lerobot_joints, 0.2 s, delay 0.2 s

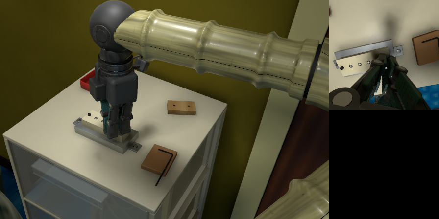R joints 119 33 87 127 -63 -86 -59, 484 2 934, 0 0 -100, -49 -87 0, 5. Torso joints 419. Camera 15 -325 1446, 71 33 -63, 47 -88 7
{"j1.pos": 118.8, "j2.pos": 33.5, "j3.pos": 86.7, "j4.pos": 127.2, "j5.pos": -63.2, "j6.pos": -86.0, "j7.pos": -58.6, "grip.pos": 5, "t1.pos": 418.7}

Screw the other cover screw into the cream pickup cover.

{"j1.pos": 125.5, "j2.pos": 31.8, "j3.pos": 78.8, "j4.pos": 125.8, "j5.pos": -60.6, "j6.pos": -80.0, "j7.pos": -10.5, "grip.pos": 0, "t1.pos": 418.3}
